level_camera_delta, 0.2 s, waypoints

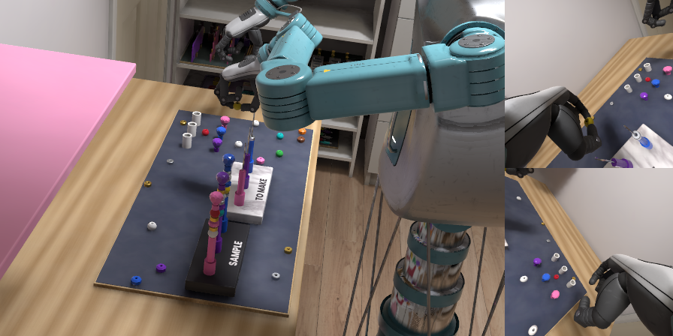R 45 768 1871, 0 100 0, -97 0 -22, 16, tips 17 25 106, 17 69 108, 7 44 74. L 43 750 1567, -4 100 1, 97 4 -25, 5, tips 18 -32 106, 19 -59 108, 6 -45 64. Base. Camera 939, 5 49 87, 99 -10 0

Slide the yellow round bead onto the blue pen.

R500500500500500500499t500500500i500500501m500500499 L527502525500517500496t500498499i500504499m500500500 B500500500
